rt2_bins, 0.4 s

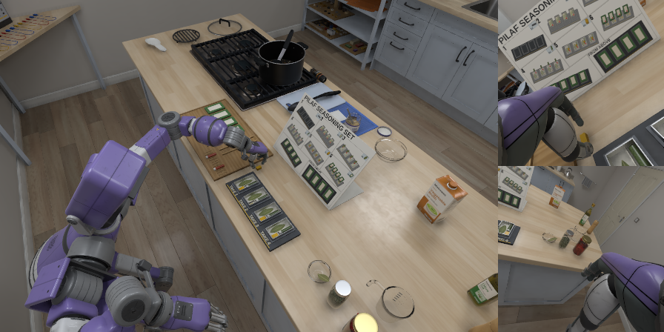R 414 -270 1170, 0 0 -100, 100 0 0, 96, tips 15 -12 123, 21 106 124, 4 106 125, -13 107 122. L 574 399 972, -1 0 -100, -87 -49 1, 18, tips 15 -24 124, 16 -70 125, 6 -43 74, -10 -40 66. Base. Camera 539 -464 1953, 0 66 -75, 100 0 0

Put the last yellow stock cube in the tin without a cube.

0 128 128 128 128 128 128 0 128 128 128 128 128 128 128 128 128 128 128 128 131 143 112 128 128 128 205 128 128 128 128 128 128 128 128 128 128 128 128 128 128 128
